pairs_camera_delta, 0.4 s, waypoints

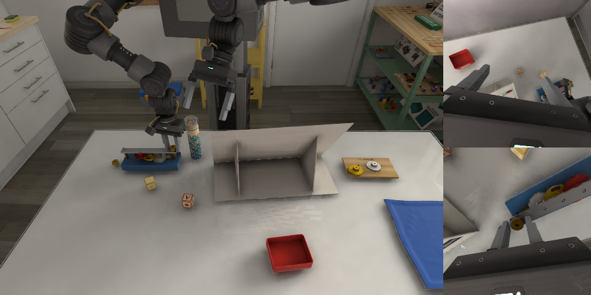R -182 -2 1049, 5 76 65, -95 -16 26, 34. L -46 -102 753, -28 95 16, -83 -33 45, 110. Base. Camera 758, -5 -76 -65

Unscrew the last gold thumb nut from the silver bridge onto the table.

R: position x=+0 y=+0 z=-1 rotation rx=+1.7 ry=+25.4 rz=+21.6 | L: position x=+0 y=-1 z=+0
